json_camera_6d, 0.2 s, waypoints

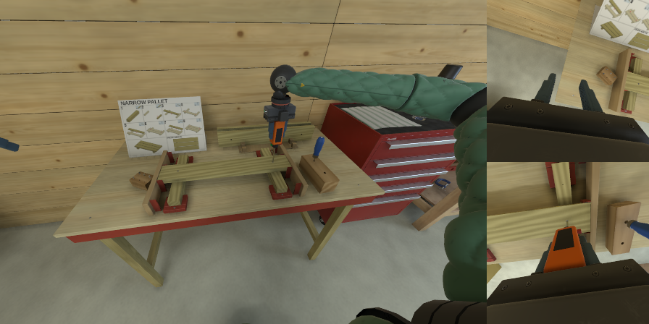R 138 -113 674, 2 79 61, 97 -17 19, 42. L -663 -38 440, -11 31 94, 98 -13 16, 46. Base. Head -9 39. Camera 552, 0 -77 -63
{"right": {"position": [0.138, -0.113, 0.674], "rotation": [-0.255, -0.586, 0.769, 0.967, -0.172, 0.190], "gripper": 0.042}, "left": {"position": [-0.663, -0.038, 0.440], "rotation": [-0.173, -0.941, 0.289, 0.979, -0.133, 0.156], "gripper": 0.046}, "base": [0.000, 0.000, 0.000], "head": [-0.156, 0.681]}

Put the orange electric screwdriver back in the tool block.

{"right": {"position": [0.141, -0.124, 0.668], "rotation": [-0.236, -0.587, 0.775, 0.972, -0.152, 0.180], "gripper": 0.032}, "left": {"position": [-0.613, -0.058, 0.470], "rotation": [-0.073, -0.950, 0.304, 0.996, -0.057, 0.062], "gripper": 0.046}, "base": [0.000, 0.000, 0.000], "head": [-0.156, 0.681]}
